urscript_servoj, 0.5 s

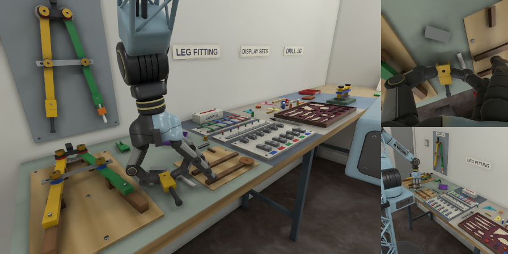R joints -79 53 -55 120 59 46 106, 494 304 20, -4 -8 -100, -49 -87 9, 25, tips 0 -26 157, 30 110 168, 0 22 159, -30 109 169. Torso joints 488. Camera 140 532 297, 71 -63 -33, -67 -74 -4
servoj([-1.3855, 0.9273, -0.9524, 2.1017, 1.0340, 0.8030, 1.8428])
rq_move(213)
set_thumb([0.000, -0.026, 0.157])
set_index([0.030, 0.110, 0.168])
set_middle([0.000, 0.022, 0.159])
set_ring([-0.030, 0.109, 0.169])
set_torso([0.488])

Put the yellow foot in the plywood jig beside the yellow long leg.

servoj([-1.4742, 0.8907, -1.0289, 1.9957, 0.9102, 0.9263, 1.9434])
rq_move(237)
set_thumb([0.000, -0.021, 0.155])
set_index([0.030, 0.096, 0.175])
set_middle([0.000, 0.015, 0.157])
set_ring([-0.030, 0.102, 0.174])
